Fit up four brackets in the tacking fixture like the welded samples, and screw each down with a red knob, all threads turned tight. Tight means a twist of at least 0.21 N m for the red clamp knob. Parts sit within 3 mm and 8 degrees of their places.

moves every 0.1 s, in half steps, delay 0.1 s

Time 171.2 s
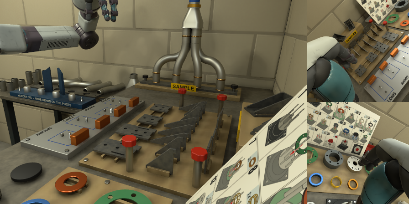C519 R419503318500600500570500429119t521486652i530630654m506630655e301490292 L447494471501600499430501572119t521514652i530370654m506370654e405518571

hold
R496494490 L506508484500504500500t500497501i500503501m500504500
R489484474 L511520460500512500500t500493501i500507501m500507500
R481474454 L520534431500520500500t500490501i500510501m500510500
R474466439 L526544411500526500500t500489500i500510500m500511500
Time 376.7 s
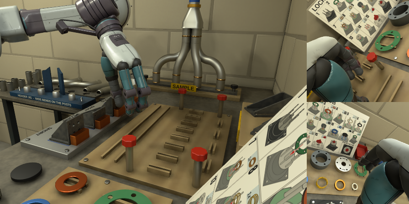C519 R412494305500600500570500429119t521486652i530630654m506630655e293483284 L483545372511599499437508577047t521477653i533410655m509408654e452488509

L519502397498458515500t500493499i500503499m500503499e518476372
L513518424499470510500t500499500i500499500m500499500
L507530458499484503500m500499500
L503526486500494500500
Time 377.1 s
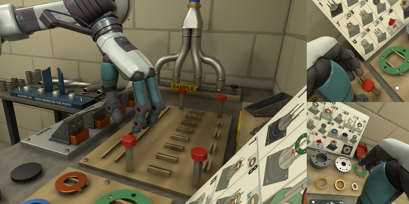C519 R412494304500600500570500429119t521486652i530630654m506630655e293483284 L486546352500600499418500557040t522471653i533412654m509411654e456484484

hold
hold
hold
hold
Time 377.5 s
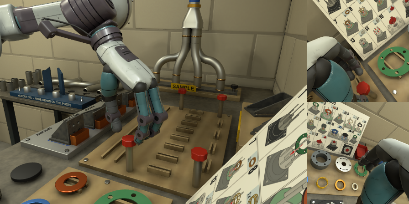C519 R412494305500600500570500429119t521486652i530630654m506630655e293483284 L487549350500600499417500555044t521474653i533410655m509410654e456484481

L500502500
hold
L500502500
hold
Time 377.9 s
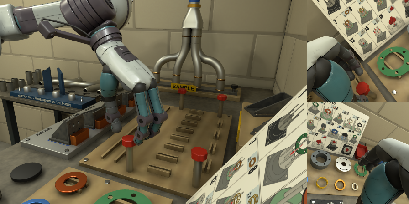C519 R412494305500600500570500429119t521486652i530630654m506630655e293483284 L487549350500600499417500555044t521474653i533410655m509410654e456484481

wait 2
L500512500t500496500i500504500m500503500
L500522500t500495500i500505500m500505500
L500526500t500495500i500505500
L500522500t500496500i500505500m500505500
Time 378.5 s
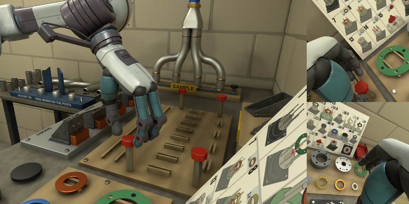C519 R412494305500600500570500429119t521486652i530630654m506630655e293483284 L487552350500600499417500555036t521470653i533414655m509413654e457485481

L500514500t500496500i500505500m500505500
Lt500496500i500505500m500505500
Lt500496500i500505500m500505500
Lt500496500i500505500m500505500
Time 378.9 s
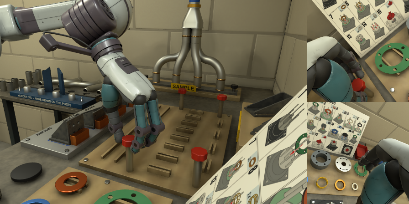C519 R412494305500600500570500429119t521486652i530630654m506630655e293483284 L487555350500600499417500555027t522466653i533419655m509418654e457486481

Lt500501500i500506500m500505500
Lt500499500i500501500m500500499
Lt501489497i499504498m500503498
Lt502478494i499507497m499506497
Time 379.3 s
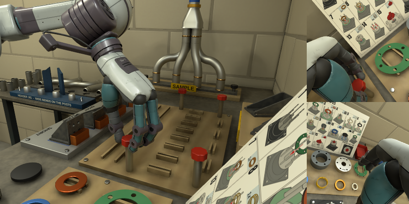C519 R412494305500600500570500429119t521486652i530630654m506630655e293483284 L487555350500600499417500555024t521467654i534423655m509423654e457486481

Lt502474492i498512496m499510496
L500496500
L500484500i498513496m500511496
L500468500
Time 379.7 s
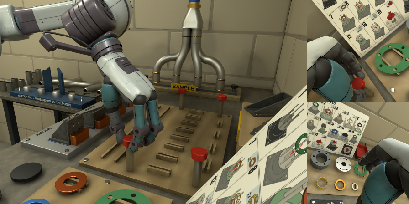C519 R412494305500600500570500429119t521486652i530630654m506630655e293483284 L487555350500600499417500555020t522462653i533422655m509422654e457486481

L500456500e498490504
L500454500
L500470500
hold
